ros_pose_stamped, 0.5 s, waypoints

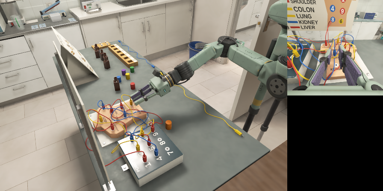R 778 -301 109, 94 -11 -32, -10 -99 3, 20. Base. Camera 1032 283 611, -35 -71 -60, -87 49 -7
pose: {position: {x: 0.7775, y: -0.3009, z: 0.1091}, orientation: {x: 0.811, y: -0.032, z: 0.583, w: 0.042}}
gripper: {position: 0.0205}
base: {forward: 0.0000, left: 0.0000, turn_left: 0.000}

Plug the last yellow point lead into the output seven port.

pose: {position: {x: 0.6987, y: -0.3661, z: 0.1561}, orientation: {x: 0.889, y: 0.144, z: 0.431, w: -0.054}}
base: {forward: 0.0000, left: -0.0002, turn_left: 0.000}
